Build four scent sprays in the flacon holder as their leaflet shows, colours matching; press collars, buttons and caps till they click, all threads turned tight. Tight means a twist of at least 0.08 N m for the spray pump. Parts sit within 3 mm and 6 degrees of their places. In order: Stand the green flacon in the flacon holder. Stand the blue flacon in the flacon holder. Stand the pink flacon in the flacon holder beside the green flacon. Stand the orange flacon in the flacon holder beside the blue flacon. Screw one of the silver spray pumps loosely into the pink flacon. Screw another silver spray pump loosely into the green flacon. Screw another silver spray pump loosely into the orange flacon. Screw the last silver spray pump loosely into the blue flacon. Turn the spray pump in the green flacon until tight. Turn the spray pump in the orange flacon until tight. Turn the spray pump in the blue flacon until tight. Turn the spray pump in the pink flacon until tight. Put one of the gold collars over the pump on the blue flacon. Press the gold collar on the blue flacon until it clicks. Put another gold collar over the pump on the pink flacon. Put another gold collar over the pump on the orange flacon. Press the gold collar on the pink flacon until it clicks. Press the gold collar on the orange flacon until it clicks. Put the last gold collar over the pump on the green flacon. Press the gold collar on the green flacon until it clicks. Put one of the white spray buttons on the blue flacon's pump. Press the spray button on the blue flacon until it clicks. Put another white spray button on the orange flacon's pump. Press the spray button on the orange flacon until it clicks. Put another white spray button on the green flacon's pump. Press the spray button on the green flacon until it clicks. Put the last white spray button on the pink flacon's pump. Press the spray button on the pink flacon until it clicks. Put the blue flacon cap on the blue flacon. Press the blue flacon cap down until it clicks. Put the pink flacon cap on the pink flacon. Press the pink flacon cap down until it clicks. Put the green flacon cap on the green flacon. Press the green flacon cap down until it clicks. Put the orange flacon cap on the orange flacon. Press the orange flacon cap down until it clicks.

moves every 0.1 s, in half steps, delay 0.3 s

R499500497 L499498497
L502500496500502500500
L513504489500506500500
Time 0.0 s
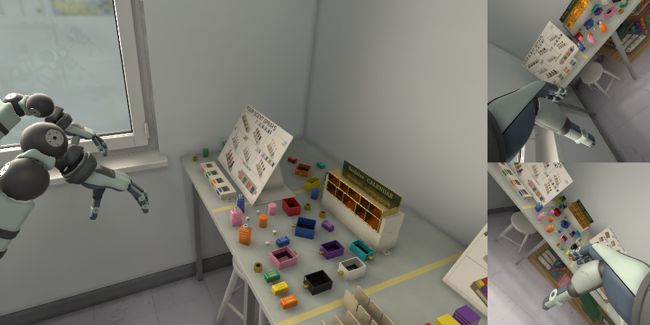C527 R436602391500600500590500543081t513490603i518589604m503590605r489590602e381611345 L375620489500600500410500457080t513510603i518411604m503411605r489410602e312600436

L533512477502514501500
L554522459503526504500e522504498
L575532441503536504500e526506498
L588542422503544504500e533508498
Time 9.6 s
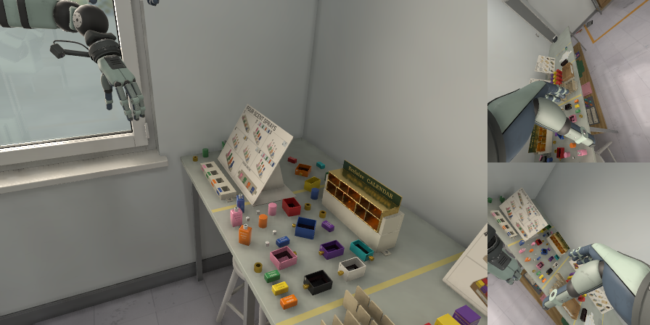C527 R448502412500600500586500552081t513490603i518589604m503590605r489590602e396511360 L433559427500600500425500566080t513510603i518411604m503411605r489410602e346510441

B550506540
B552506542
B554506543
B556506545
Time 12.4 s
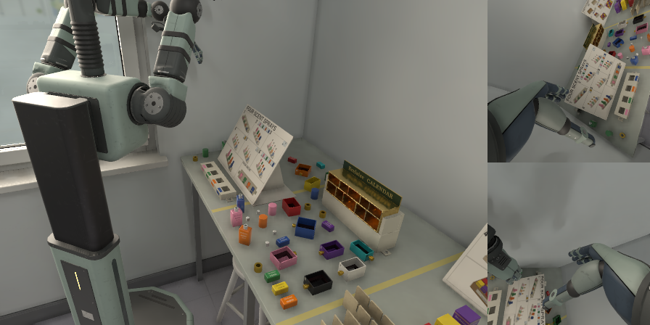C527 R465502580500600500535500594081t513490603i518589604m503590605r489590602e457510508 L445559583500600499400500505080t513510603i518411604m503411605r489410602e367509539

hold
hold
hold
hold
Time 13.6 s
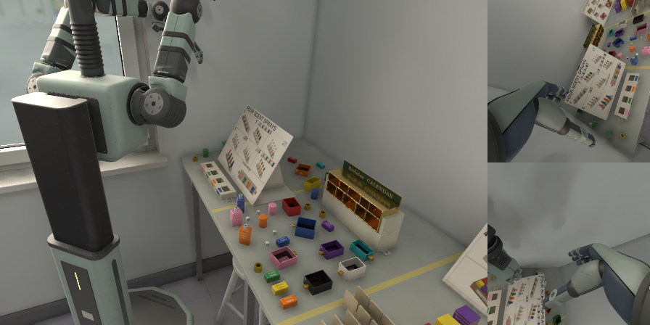C527 R466502580500600500535500594081t513490603i518589604m504590605r489575603e458510509 L445559582500600499400500505080t513510603i518411604m503411605r489410602e368510540

Rr501497482
Rr500499494
Ri500499501r500500495
Rt500503501i500494501m500496500
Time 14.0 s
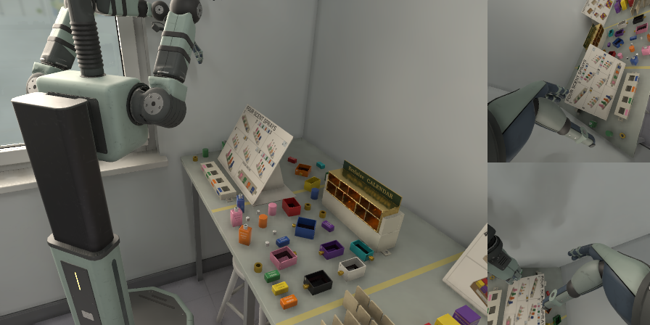C527 R466502579500600500535500594081t513489603i520589604m505590605r491534560e458510509 L445559582500600499400500505080t513510603i518411604m503411605r489410602e368510540

Rt500507501i500490501m500493500
Rt500510501i500490500m500490500
Rt500511500i500493499m500489500
Rt500511500i500494499m500489500
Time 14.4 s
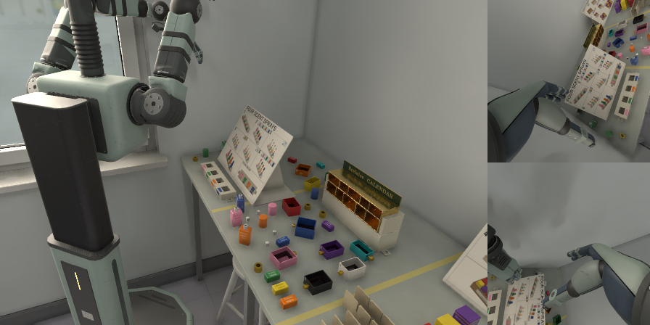C527 R466502579500600500535500594079t513492604i520582606m505586605r491534555e458510509 L445559582500600499400500505080t513510603i518411604m503411605r489410602e368510540

Rt500506500m500495500
Rt500505500i500496500m500495500
Rt500507500i500497500
Rt501525496i499489499m500488498r500500498
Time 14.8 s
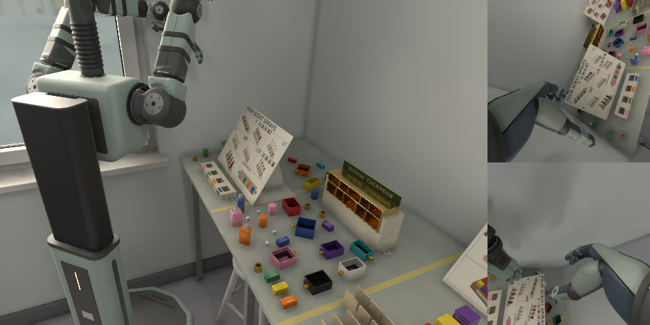C527 R466502579500600500535500594055t513506605i520572605m505573605r491534555e458510509 L445559582500600499400500505080t513510603i518411604m503411605r489410602e368510540

Rt500501500i500499500m500498500r500500501
Rr500500501
hold
hold
hold
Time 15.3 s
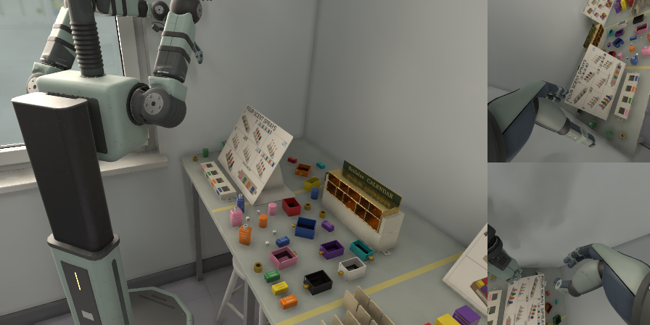C527 R466502579500600500535500594037t513517604i519567605m505567605r491534555e458510509 L445559582500600499400500505080t513510603i518411604m503411605r489410602e368510540

hold
hold
hold
R496500493
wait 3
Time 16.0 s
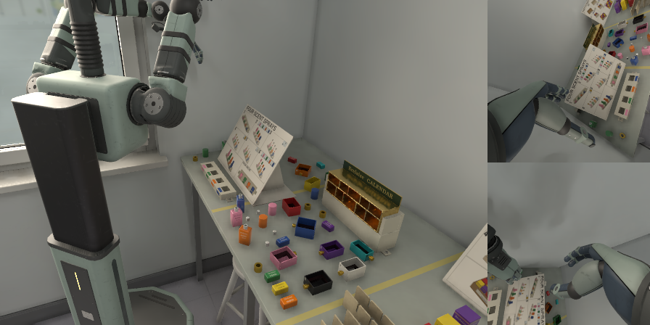C527 R466502579500600500535500594048t513509605i520570605m505569605r491534556e458510508 L445559582500600499400500505080t513510603i518411604m503411605r489410602e368510540

hold
R503514510499498503500
R520550538493494511500e517518522
R544602572489488518500e534534535
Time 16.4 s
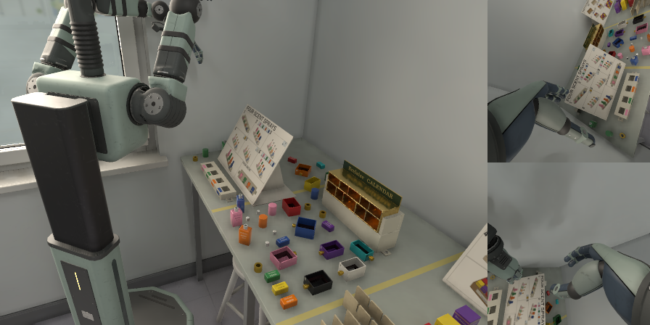C527 R466502579500600500535500594048t513509605i520570605m505569605r491534556e458510508 L445559582500600499400500505080t513510603i518411604m503411605r489410602e368510540

R571654599487486525500e548550546
R593698607488488527500e556564551
R605730593488494523500e558574551
R604736564490498514500e556576543
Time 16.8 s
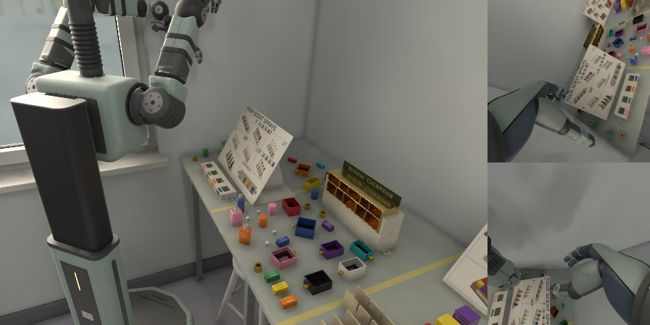C527 R471517589491599494529508595048t513509605i520570605m505569605r491534556e461513512 L444559582500600500400500505080t513510603i518411604m503411605r489410602e368510540

R592712532492502507500e546570534
R568662508494504502500e533554525
R535590497
R511532494
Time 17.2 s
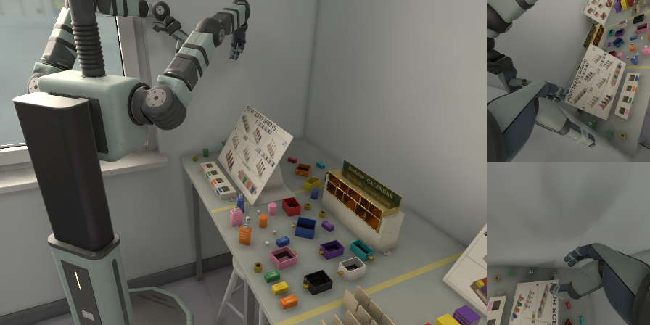C527 R495569608476596483523522595048t513509605i520570605m505569605r491534556e475530523 L445559583500600499400500505080t513510603i518411604m503411605r489410602e367510540

hold
R495496497499500498500
hold
R496500499
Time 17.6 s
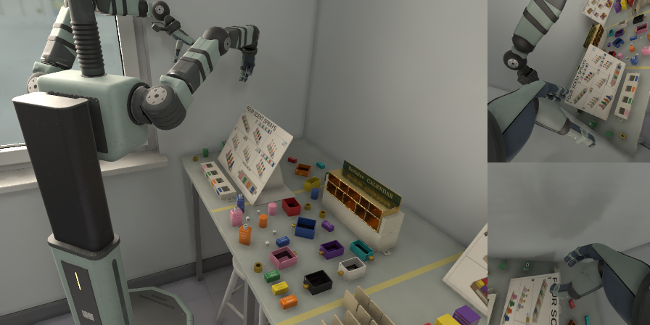C527 R500581608476596483524523594048t513509605i520570605m505569605r491534556e477534524 L445559582500600500400500505080t513510603i518411604m503411605r489410602e368509539

R492508502502496499500
R487528512505490496500
R478554524510484493500
R469580535515476489500e491526519
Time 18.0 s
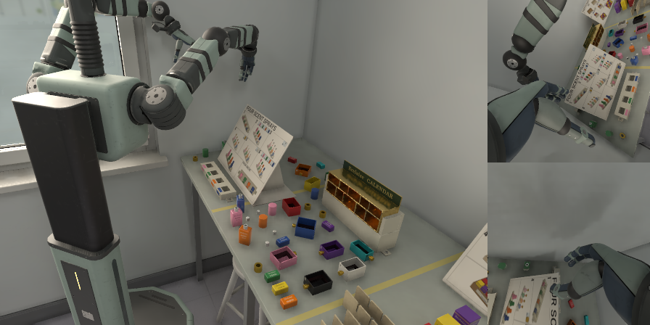C527 R500581608476596482524523594048t513509605i520570605m505569605r491534556e477534524 L445559582500600499400500505080t513510603i518411604m503411605r489410602e368509540

R464600539519470486500e493534523
R460618538519466479500e490544528
R456630533519464473500e487548531
R453634523519464469500e486550530
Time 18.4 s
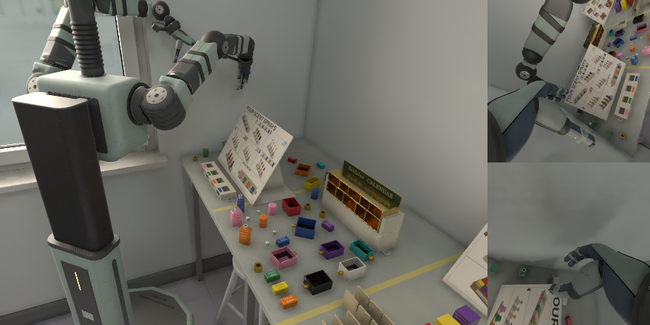C527 R496594614484598488512514598048t513509605i520570605m505569605r491534556e476537527 L445559582500600500400500505080t513510603i518411604m503411605r489410602e368509540

R453634511518464465500e484550528
R456622501517466461500e483548524
R460608492513468462500e484546522
R464588486510474465500e486540517
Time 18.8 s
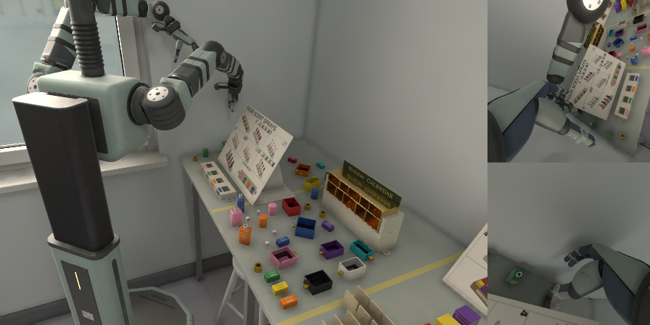C527 R487626622509600501484500599048t513509605i520570605m505569605r491534556e472547534 L445559582500600499400500505080t513510603i518411604m503411605r489410602e368509540

R470566486508478472500e490534514
R477544488504484480500e492526509
R487522493503492489500m501502500
hold
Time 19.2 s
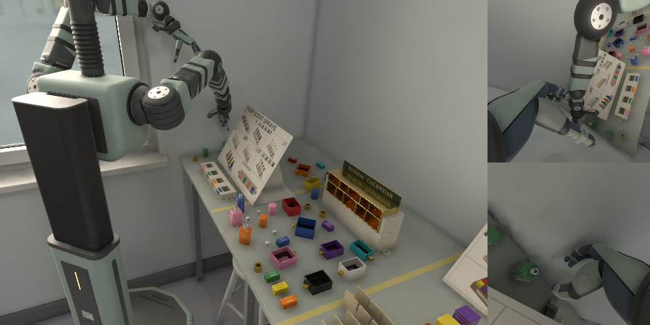C527 R480645620532594513465499594047t513509605i520570605m505568605r491534556e470555537 L445559582500600500400500505080t513510603i518411604m503411605r489410602e368509540

hold
R497510499m500502500
R497518499m500502500
R497516499
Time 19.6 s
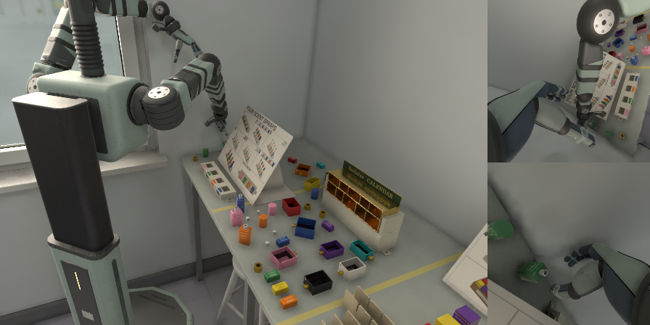C527 R479648620536592515461500592048t513509605i520570605m505569605r491534556e469556537 L445559582500600499400500505080t513510603i518411604m503411605r489410602e368510540

Rm500502500
hold
hold
hold
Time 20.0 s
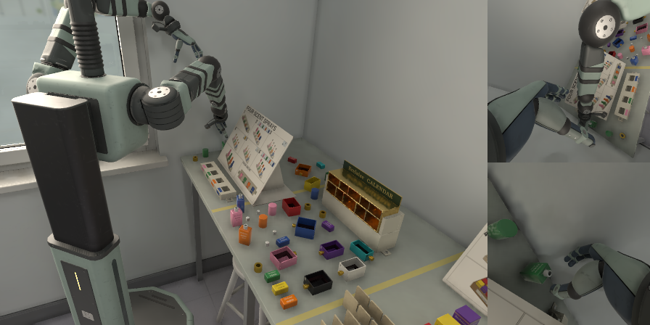C527 R479651620536592515461499592048t513509605i520570605m505569605r491534556e469558538 L445559582500600500400500505080t513510603i518411604m503411605r489410602e368510540

R502512499500496500500
R504526501500492500500
R504540499
R502544499
R497544499
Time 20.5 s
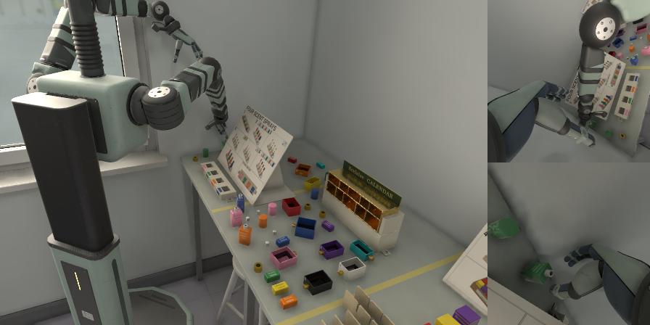C527 R480654620535592517459499591048t513509605i520570605m505570605r491534556e470561538 L445559582500600500400500505080t513510603i518411604m503411605r489410602e368510540

R497536499
R497520497
Rm500500499
hold
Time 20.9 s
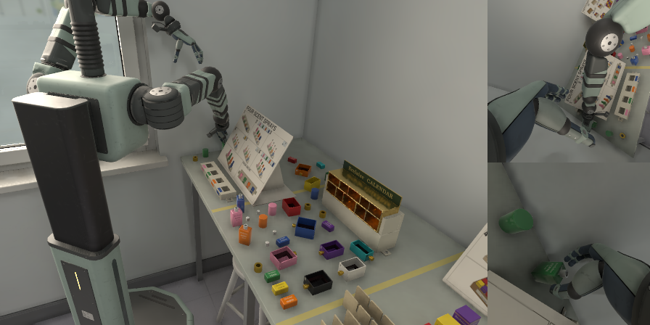C527 R480663620535592517458499591048t513509605i520570605m505570605r491534556e470569539 L445559582500600499400500505080t513510603i518411604m503411605r489410602e368510540

hold
R497498499t500504500i500497500m500497500
R497500499t500505500i500495500m500495501
Rt500505500
Rt500504500i500495500m500496500
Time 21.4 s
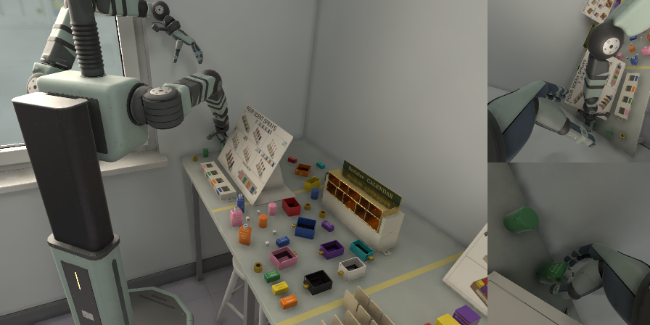C527 R480664620535592517458499591047t513510605i520569605m505569605r491534556e470570539 L445559582500600499400500505080t513510603i518411604m503411605r489410602e368510540

Rt500504500i500495500m500495500
Rt500504500
Rt500504499m500498499
R499494498t502524493i499489497m500490496r500500498
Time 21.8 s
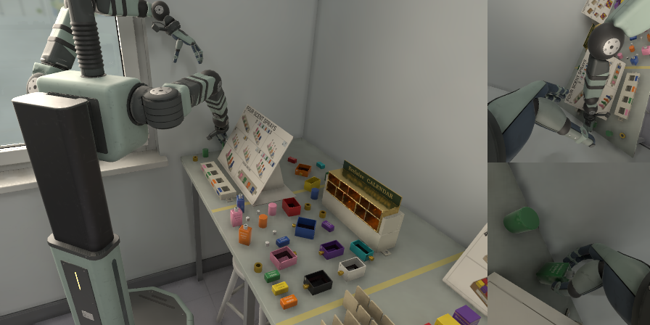C527 R480664620535592517458500591036t513515605i520563605m505563605r491534556e470570539 L445559582500600499400500505080t513510603i518411604m503411605r489410602e367510540

R499476498t504541481i498479493m499481492
R499454496t506545476i498475491m499478490r500500497
R494428489t505541479i498477492m499479491
R487414479t505539482m500479492r500500498
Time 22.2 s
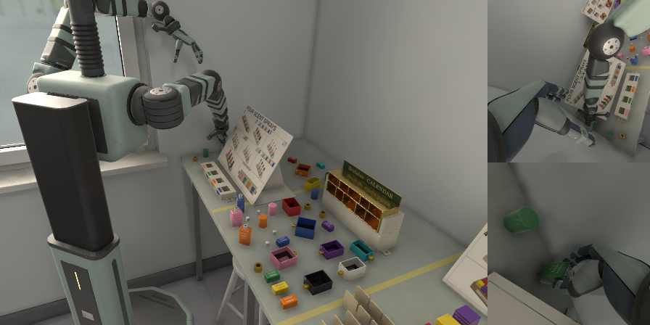C527 R480663620535592517458500591030t513518604i520561605m505561604r491534554e470569539 L445559582500600499400500505080t513510603i518411604m503411605r489410602e368510540

R475416460t503533487i497481495m500483494r500500498
R462432439497502499500t502526491i498486496m500487496r500500498
R452458423t502518495i499490498m499491498r500500498
R449480413t501512498i499493499m499494499r500500498e493442477
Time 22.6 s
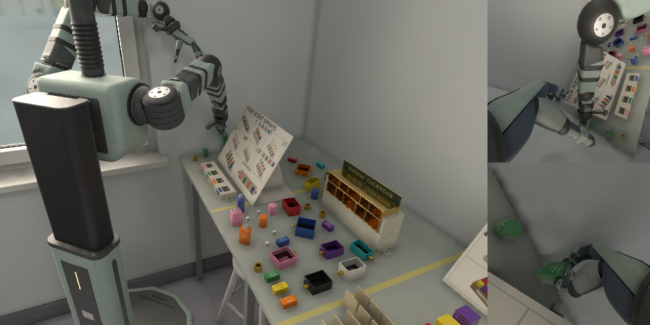C527 R477647616535592517458499591030t513519604i520561605m506561605r491534551e469552536 L445559582500600499400500505080t513510603i518411604m503411605r489410602e367510540

R455494403t501509498i500494499m499495499r500501498
R466498400500502500500t500507499i500496499m500496499r500501498
R480500397t500506499m500498499
R494498395t501508499m500497499r500501500
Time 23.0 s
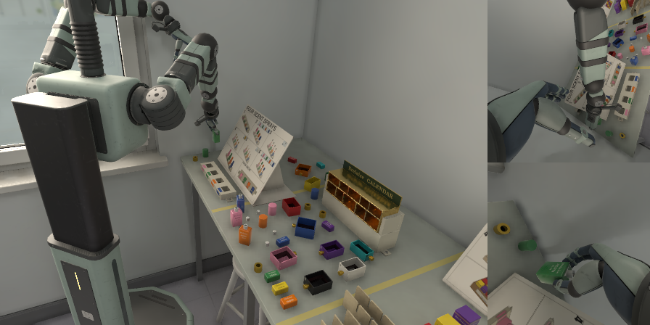C527 R468641598536592516459500591032t513517604i520561605m505561605r491534549e467537531 L445559582500600499400500505080t513510603i518411604m503411605r489410602e368509540

R510498394t501514497i499493499m500494498
R521500395t502523494i498489498m499489497
R529502399498502501500t503529490i498485496m499486495
R529508407r500500499
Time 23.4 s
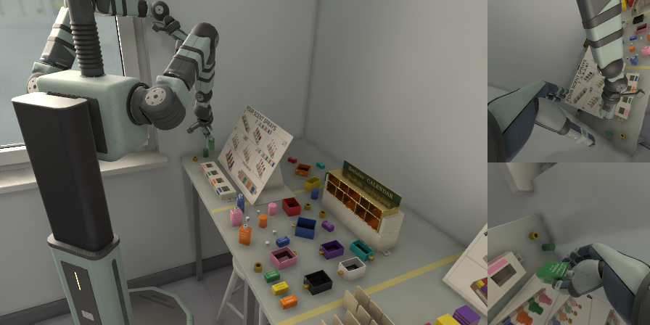C527 R466641577536592516460500591032t513517604i520561605m505561605r491536548e470530525 L445559582500600499400500505080t513510603i518411604m503411605r489410602e368509540

R521530433t502527492m500488496
R511552461t502524493i499487497
R503558482t501520495i499489498m500491498
R499548496t501515497i499492499m500493499r500501499
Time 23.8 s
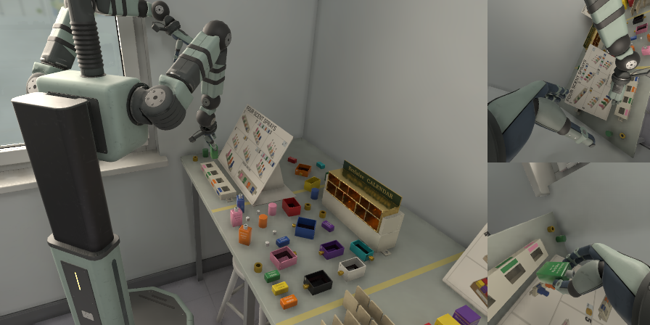C527 R472644558536592515460500592030t513518604i519561605m505560605r491536548e482531519 L445559582500600500400500505080t513510603i518411604m503411605r489410602e368510540

R497526499t501511498i500494499m500495499
Rt500509499i500495499m500496499
R497498497t500507499i500496499m500497499r500500501
Rt500506499i500497499m500498499r500499502
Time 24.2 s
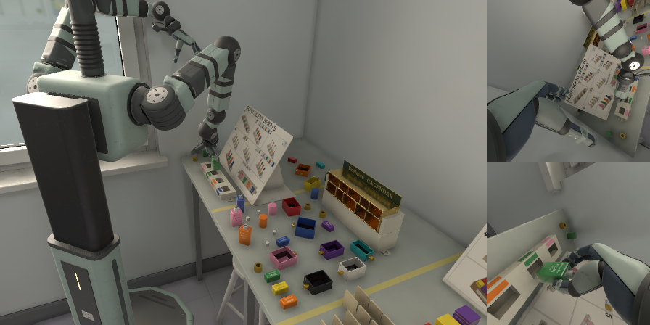C527 R472654557536592515460501592031t513517605i520561606m505561606r491536547e486541523 L445559583500600499400500505080t513510603i518411604m503411605r489410602e368510540

Rt500505499r500499503
Rt500507499r500499503
Rt501512498i499495499m500495499
Rt502519495i499491498m499492497r500499500
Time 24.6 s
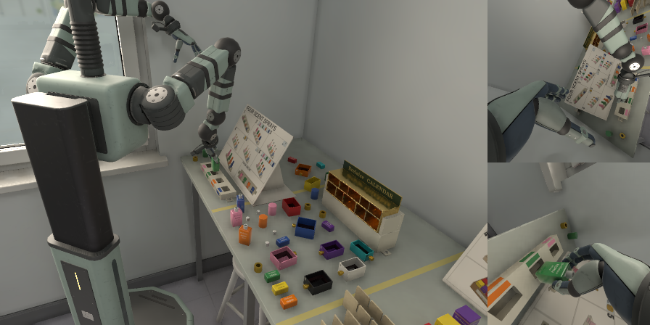C527 R472654556536592515460500592033t513516605i520561605m506561605r491536548e486542523 L445559582500600500400500505080t513510603i518411604m503411605r489410602e368509540

Rt502525492i498488497m499488496r500500498
Rt502523493m499489496
R497498499t502522494r500501498
R498496501t502521495m500490497
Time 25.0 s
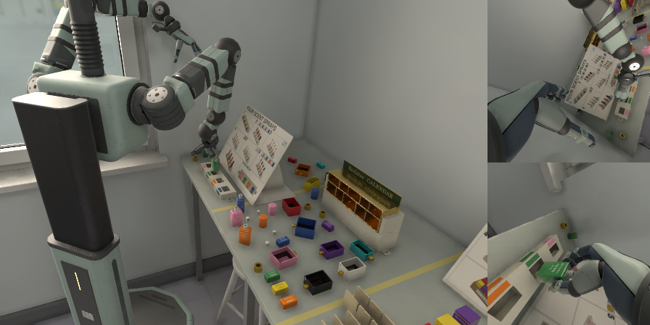C527 R472654556536592515460500592031t513517604i520561605m505561605r491535549e486542523 L445559582500600499400500505080t513510603i518411604m503411605r489410602e368510540

Rt501519495i499489498m500491497r500501499
Rt501516496i500491498m500493498
Rt500514497i500493499m500494498
Rt500512498m500495499
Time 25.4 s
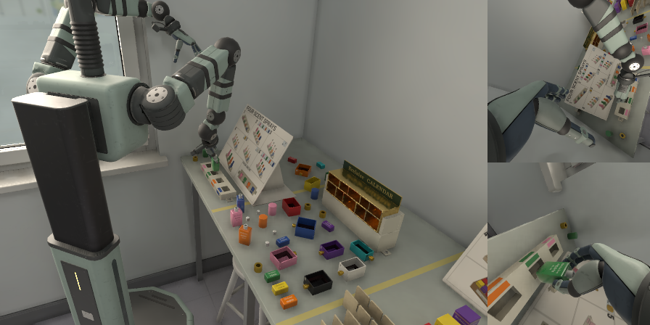C527 R472654557536592515460500592031t513517604i519561605m505560605r491536547e486541523 L445559582500600499400500505080t513510603i518411604m503411605r489410602e368510540

R495504497t500511498i499494499
R489514497502496499500
R489524497t501512498e514532506
R493528498500498500500t501514497i500493498m500494498e513536507
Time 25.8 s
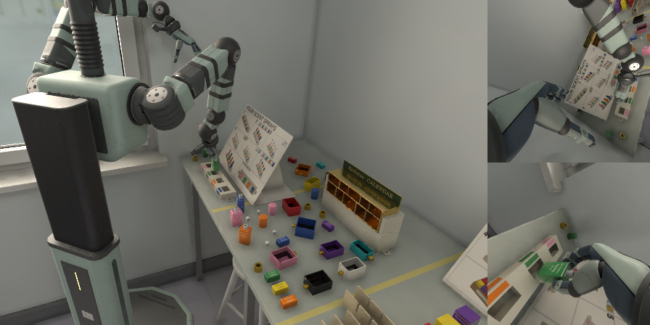C527 R472654557536592515460500592032t513517605i520561605m505561605r491536547e486542523 L445559582500600499400500505080t513510603i518411604m503411605r489410602e368510540

R497530499t501515497i500492499m500493498e506534511
R497528499
R499520496t501518496i499491498m500492498
R497508497t501516496
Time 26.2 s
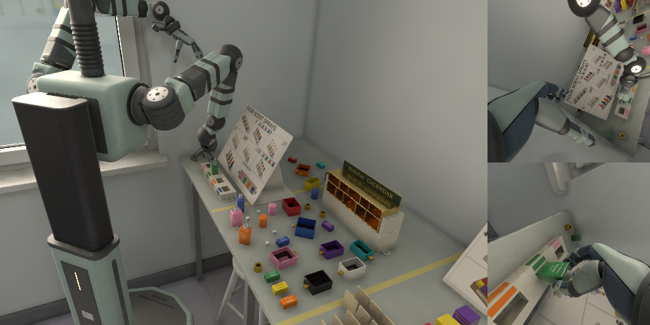C527 R471660557535592516459500591031t513517605i520561605m505561605r491536547e488548525 L445559582500600499400500505080t513510603i518411604m503411605r489410602e368510540

Rt501514497i499493498m500494498
R499500498t501512498i499494499m500495499
R499500498
Rt501515497i499493499m499494498
